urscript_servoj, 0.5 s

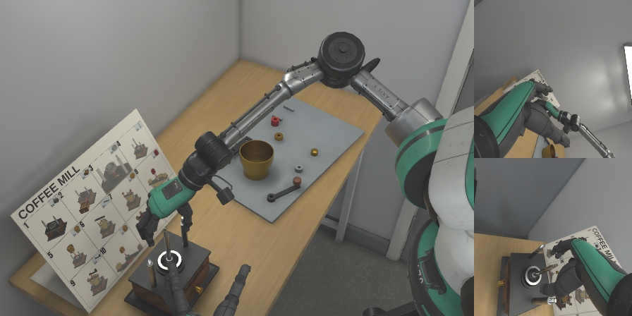R joints -50 136 46 96 94 -30 24, 605 -174 203, 8 1 -100, 89 45 8, 67, tips 15 6 125, 24 88 125, 6 88 125, -10 40 66, -21 39 59. L joints 27 23 -5 121 79 -51 71, 499 56 396, -4 -98 17, -99 6 12, 96, tips 15 12 123, 21 -106 124, 4 -106 125, -13 -107 122, -28 -104 102. Torso joints 249. Base. Camera 448 534 1096, 1 -73 -69, -100 -1 0
servoj([-0.8708, 2.3704, 0.7992, 1.6767, 1.6489, -0.5259, 0.4113]) # right
rq_move(78) # right
set_thumb([0.015, 0.006, 0.125]) # right
set_index([0.024, 0.088, 0.125]) # right
set_middle([0.006, 0.088, 0.125]) # right
set_ring([-0.010, 0.040, 0.066]) # right
set_little([-0.021, 0.039, 0.059]) # right
servoj([0.4732, 0.3959, -0.0892, 2.1057, 1.3815, -0.8824, 1.2433]) # left
rq_move(0) # left
set_thumb([0.015, 0.012, 0.123]) # left
set_index([0.021, -0.106, 0.124]) # left
set_middle([0.004, -0.106, 0.125]) # left
set_ring([-0.013, -0.107, 0.122]) # left
set_little([-0.028, -0.104, 0.102]) # left
set_torso([0.249])
set_base([0.000, 0.000, 0.0000])

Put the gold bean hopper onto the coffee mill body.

servoj([-0.6035, 2.1081, 0.6769, 1.9483, 1.3111, -0.5262, 0.6062]) # right
rq_move(0) # right
set_thumb([0.015, -0.013, 0.123]) # right
set_index([0.024, 0.106, 0.124]) # right
set_middle([0.006, 0.106, 0.125]) # right
servoj([0.4745, 0.3953, -0.0916, 2.1063, 1.3776, -0.8821, 1.2461]) # left
set_base([0.000, 0.000, 0.0001])
